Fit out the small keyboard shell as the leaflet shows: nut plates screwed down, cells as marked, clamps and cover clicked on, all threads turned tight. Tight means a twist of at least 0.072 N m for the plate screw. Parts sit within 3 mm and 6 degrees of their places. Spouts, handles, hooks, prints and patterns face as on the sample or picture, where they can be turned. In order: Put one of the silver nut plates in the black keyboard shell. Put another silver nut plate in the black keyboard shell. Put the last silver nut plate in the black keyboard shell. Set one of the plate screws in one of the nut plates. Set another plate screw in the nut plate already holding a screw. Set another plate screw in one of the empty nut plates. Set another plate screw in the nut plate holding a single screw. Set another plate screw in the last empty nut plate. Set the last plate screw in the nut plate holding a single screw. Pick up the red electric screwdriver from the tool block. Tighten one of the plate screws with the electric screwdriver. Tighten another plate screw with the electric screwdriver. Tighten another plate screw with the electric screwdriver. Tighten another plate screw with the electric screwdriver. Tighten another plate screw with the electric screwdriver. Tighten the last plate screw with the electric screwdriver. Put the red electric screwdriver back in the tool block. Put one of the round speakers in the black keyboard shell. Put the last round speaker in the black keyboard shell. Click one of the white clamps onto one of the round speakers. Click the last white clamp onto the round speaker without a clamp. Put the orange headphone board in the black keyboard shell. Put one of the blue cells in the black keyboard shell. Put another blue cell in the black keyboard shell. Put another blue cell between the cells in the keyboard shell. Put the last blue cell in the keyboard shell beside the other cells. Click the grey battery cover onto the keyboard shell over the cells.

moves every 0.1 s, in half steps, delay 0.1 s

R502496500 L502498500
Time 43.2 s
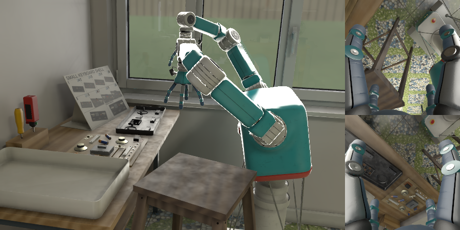C516 R514554653500600500480500402126t500427623i572500623m500572623r428500623e573524687 L510578568500600500519500598126t500573623i573500623m500427623r427500623e523539499

R504492499e491506508 L502492500
R506480499e479512518 L504480499e486504502
R504466499500500502500e471508521 L506466501500500502500e480502503
R504454499e470500515 L504456499e483492505
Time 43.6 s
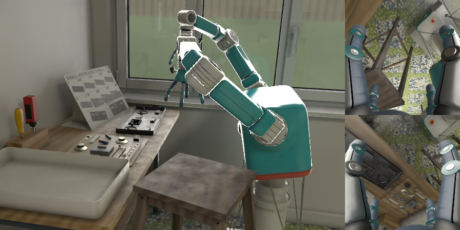C516 R515551653500600500480500402126t500427623i572500623m500572623r428500623e571526689 L511575568500600500519500598126t500573623i573500623m500427623r427500623e522539499

R504444499e472490505 L504444499e489482508
R502450500e484480499 L502450500e493478507
R502458500e495468497 L502458500e495476505
R502456500e503462495 L502456500e497474505
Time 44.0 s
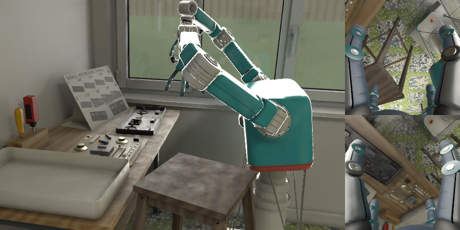C516 R515540653500600500479500402126t500427623i572500623m500572623r428500623e566523690 L511565568499600500519500598126t500573623i573500623m500427623r427500623e519536500

R502454500e503460493 L502454500e497472505
R502458500e503460495 L502458500e499472504
R500462500e504462497 L500462500e499474504
R500460500e503460495 L500460500e497474505
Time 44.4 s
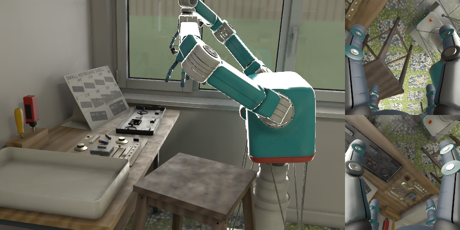C516 R515531653500600501480500402126t500427623i572500623m500572623r428500623e566515689 L511556568499600500519500598126t500573623i573500623m500427623r427500623e519530501

R500458500e503458495 L502458500e497474505
R500458500e503460495 L502458500e497474505
R500462500e502462498 L500464500e495478505
R500476500e503468504 L500474500500500498500e492486503
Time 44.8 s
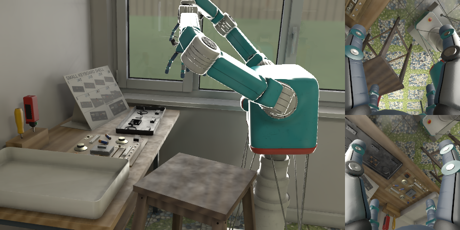C516 R515523653500600501480501402126t500427623i572500623m500572623r428500623e567506688 L511547568499600500519500598126t500573623i573500623m500427623r427500623e518524503

Re501482504 L500488500e492500503
hold
R500498500500500498500
R502494500
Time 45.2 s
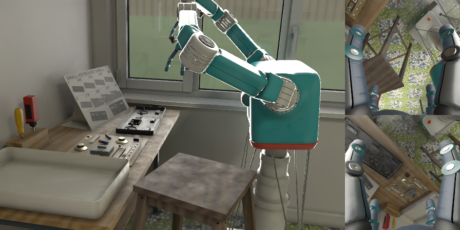C516 R514522653501600500480501402126t500427623i572500623m500572623r428500623e567502688 L510546568500600500519500598126t500573623i573500623m500427623r427500623e517523503

hold
B499500500
B491500496
B476500489
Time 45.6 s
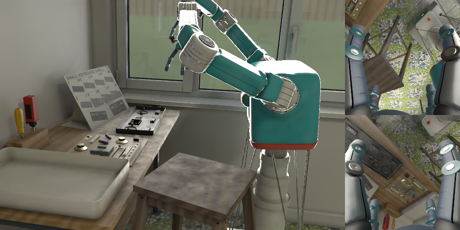C516 R514521653501600500480501402126t500427623i572500623m500572623r428500623e567502688 L511546568500600500519500598126t500573623i573500623m500427623r427500623e517523503

B462501482
B453500478
L504496501 B452500477
B458499475
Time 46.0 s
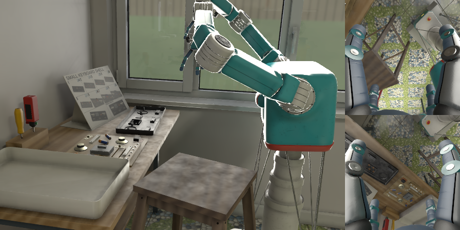C516 R535521653501600500476500403126t500427623i572500623m500572623r428500623e585502686 L527545568500600500523500597126t500573623i573500623m500427623r427500623e529523503

B471498480
L498498498 B486498485
hold
L496500501
